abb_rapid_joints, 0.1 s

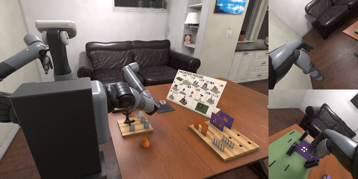R joints 22 49 0 103 45 -76 12, 636 -392 176, 12 1 -99, 99 8 12, 0, tips 17 40 123, 24 55 125, 6 54 124, -14 43 56. L joints 69 64 -35 116 67 -98 58, 583 167 371, 0 0 -100, -100 0 0, 96, tips 17 13 122, 29 -106 123, 6 -107 125, -18 -107 121. Torso joints 588. Base. Camera -521 -87 673, 86 -29 -42, -31 -95 1
T_ROB_R: MoveAbsJ [21.7,48.6,0.2,103.0,45.2,-75.6,12.1], vmax, fine, tool0;
T_ROB_R: g_MoveTo 0.0;
T_ROB_R: Set_thumb [17.1,39.6,123.0];
T_ROB_R: Set_index [24.2,55.1,124.6];
T_ROB_R: Set_middle [5.6,53.9,123.8];
T_ROB_R: Set_ring [-13.6,43.2,56.1];
T_ROB_L: MoveAbsJ [69.1,63.5,-35.2,115.6,67.4,-98.3,57.7], vmax, fine, tool0;
T_ROB_L: g_MoveTo 96.0;
T_ROB_L: Set_thumb [16.9,12.7,122.0];
T_ROB_L: Set_index [29.1,-106.0,123.5];
T_ROB_L: Set_middle [5.6,-106.9,124.6];
T_ROB_L: Set_ring [-18.0,-107.0,121.0];
Set_torso [587.6];
Set_base [0.0,0.0,0.0];

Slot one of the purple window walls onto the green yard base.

T_ROB_R: MoveAbsJ [19.7,47.4,-0.7,102.4,43.7,-72.8,11.6], vmax, fine, tool0;
T_ROB_R: Set_thumb [22.3,72.7,105.9];
T_ROB_R: Set_index [22.2,35.1,115.5];
T_ROB_R: Set_middle [5.6,38.4,115.2];
T_ROB_R: Set_ring [-13.5,43.3,56.2];
Set_base [0.1,0.0,0.0];
